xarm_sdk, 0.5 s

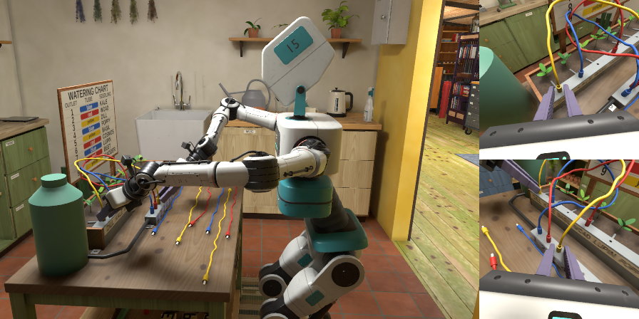R 568 86 58, 61 49 -62, 63 -78 0, 24. L 681 327 93, 66 -40 -63, -52 -85 0, 24. Base. Camera 242 1375 570, 3 -96 -27, -100 -3 1
right.set_servo_cartesian([567.9, 85.5, 57.5, -179.9, -51.4, 38.9])
right.set_gripper_position(160)
left.set_servo_cartesian([681.0, 326.8, 93.1, -179.8, -51.0, -31.6])
left.set_gripper_position(160)
base.move(0.0, 0.0, 0.0)

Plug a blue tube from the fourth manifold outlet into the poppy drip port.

right.set_servo_cartesian([547.8, 69.1, 91.1, -183.0, -45.9, 43.5])
left.set_servo_cartesian([659.7, 340.0, 169.9, -174.1, -43.5, -39.6])
